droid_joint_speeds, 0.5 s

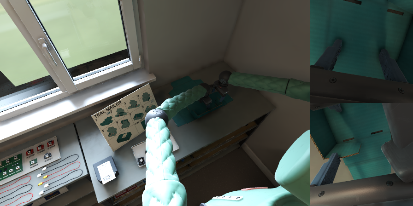R joints 68 50 -92 85 75 -67 -63, 833 -376 85, 7 1 -100, 98 19 7, 85. L joints 67 -5 -100 52 81 -56 -19, 833 -292 17, 5 -25 -97, -98 -20 0, 70. Torso joints 843. Base. Camera 112 257 1180, 58 -13 -80, -26 -96 -4

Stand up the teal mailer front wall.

[0.00, -0.07, 0.00, -0.12, 0.08, -0.10, -0.07, 0.23, 0.00, 0.00, 0.00, 0.01, -0.01, 0.00, 0.01, 0.36, 0.000, 0.000, 0.000, 0.000]
